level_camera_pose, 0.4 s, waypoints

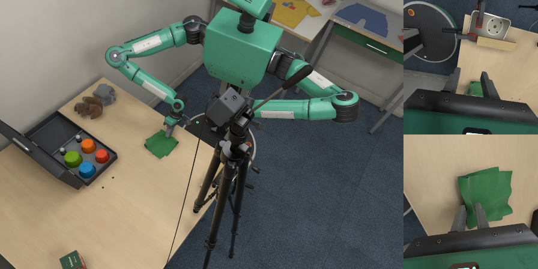R -32 1379 977, -21 93 -30, -53 -37 -76, 20. L 256 1172 851, -17 98 6, -54 -4 -84, 43. Base. Camera 1418, 9 81 58, 99 -11 0
R492845494479593470447463424020 L564793463483598506446496416043 B500500500

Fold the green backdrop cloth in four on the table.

R490838493482595475446469422027
